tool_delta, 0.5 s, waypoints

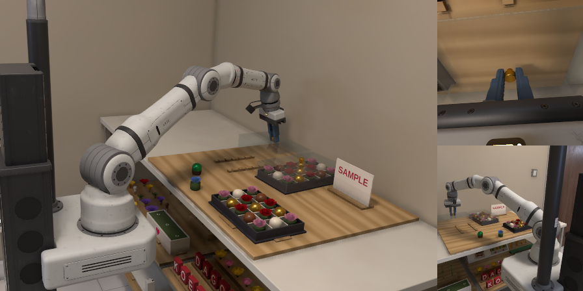R 248 539 1771, 20 97 11, -47 0 88, 17. Base. Camera 1404, 2 31 95, 100 -6 0

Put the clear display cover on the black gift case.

R494486423500500500491 B500500500
